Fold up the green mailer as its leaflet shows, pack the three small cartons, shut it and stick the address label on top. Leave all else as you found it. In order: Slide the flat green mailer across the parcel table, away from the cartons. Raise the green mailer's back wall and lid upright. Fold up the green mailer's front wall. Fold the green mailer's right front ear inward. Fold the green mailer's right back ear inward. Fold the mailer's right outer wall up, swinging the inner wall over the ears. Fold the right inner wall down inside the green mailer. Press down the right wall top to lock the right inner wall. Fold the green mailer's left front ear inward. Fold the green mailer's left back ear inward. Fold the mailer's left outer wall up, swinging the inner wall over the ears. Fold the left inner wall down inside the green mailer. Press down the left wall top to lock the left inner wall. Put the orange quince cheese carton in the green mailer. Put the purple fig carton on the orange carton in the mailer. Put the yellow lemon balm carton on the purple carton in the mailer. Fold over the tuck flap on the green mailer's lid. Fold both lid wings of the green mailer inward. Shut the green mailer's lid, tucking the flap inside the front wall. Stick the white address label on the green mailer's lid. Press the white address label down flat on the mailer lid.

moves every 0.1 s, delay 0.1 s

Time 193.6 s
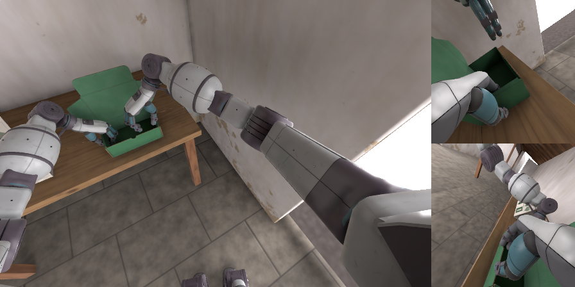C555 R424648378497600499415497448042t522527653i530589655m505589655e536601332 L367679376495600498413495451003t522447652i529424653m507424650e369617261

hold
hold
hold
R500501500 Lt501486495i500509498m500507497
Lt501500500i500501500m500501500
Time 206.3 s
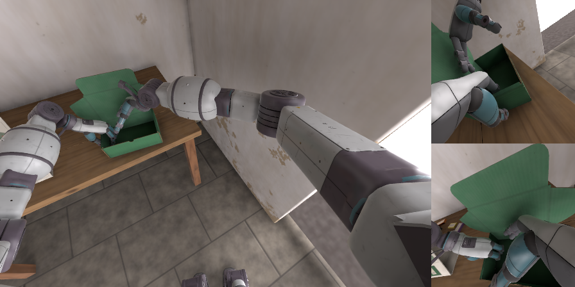C555 R395649382434560455470534589119t521486652i530630653m505630654e544591339 L367679376495600498413495450012t522453651i529422654m507418653e369617261

R500501500 Lt500516501i500494501
Lt500509501i501495501m500499501
Lt500503501i501495501m500501501
Lm500503501
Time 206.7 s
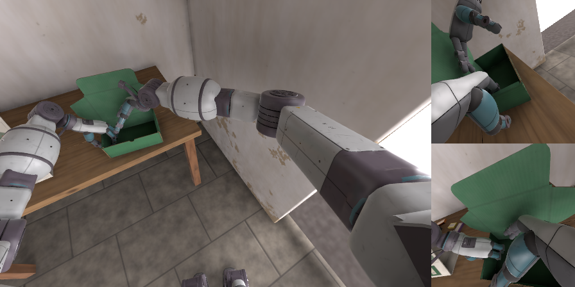C555 R395649382434560455470534589119t521486652i530630653m505630654e544591339 L366679376495600498413495450031t522468653i530418654m506414654e369617261

L500497500500503499500m500503500
L500483499501509497500
L499470500502512496500i500499500
L498463500502509497500i500502500
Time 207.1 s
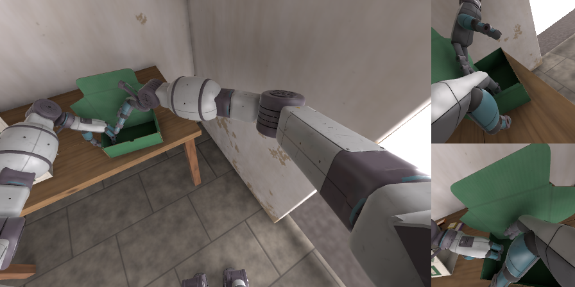C555 R395649382434560455470534589119t521486652i530630653m505630654e544591339 L367672376498600500409498459032t521468653i530414655m506417654e368615262

L498464500501505498500
L498464500
L498469500
L499483500
